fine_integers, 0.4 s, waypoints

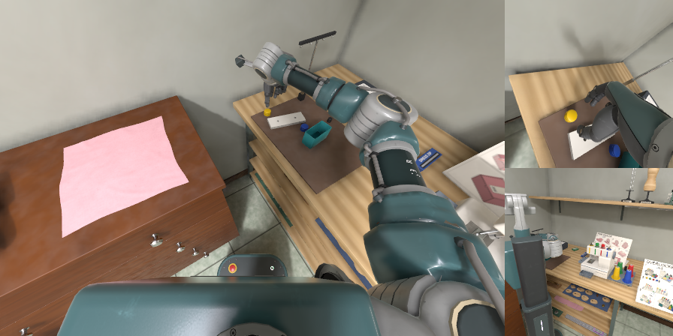R 724 -77 92, 0 0 -100, 91 -42 0, 50, tips 15 14 124, 24 79 125, 6 79 126, -9 40 65, -21 39 60. Base. Head 0 59. Camera 123 -2 541, 51 0 -86, 0 -100 0
72424,-7707,9224,-26431,-16945,-9,4975,1491,1418,12436,2417,7875,12545,597,7912,12578,-947,4012,6540,-2140,3903,5962,0,0,0,-10,10267

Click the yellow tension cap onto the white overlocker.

72808,-7116,6274,-26493,-16821,-14,4980,1505,1319,12402,2415,7892,12546,594,7917,12574,-947,4011,6547,-2162,3911,5973,1,24,1,-6,10267
